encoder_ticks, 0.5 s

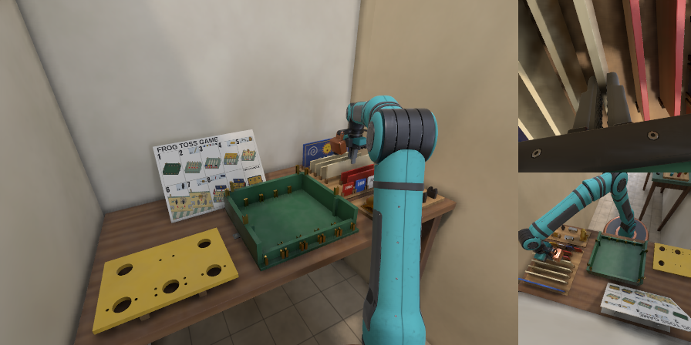R joints 37 20 81 0 79 -126, 695 -483 892, 0 0 -100, -100 2 0, 7. Base. Camera -72 333 1354, 83 -36 -43, -43 -90 -6
2473,2277,2971,2050,2942,610,7,0,0,2048

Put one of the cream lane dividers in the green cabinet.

2457,2244,2915,2049,3031,644,0,0,0,2048
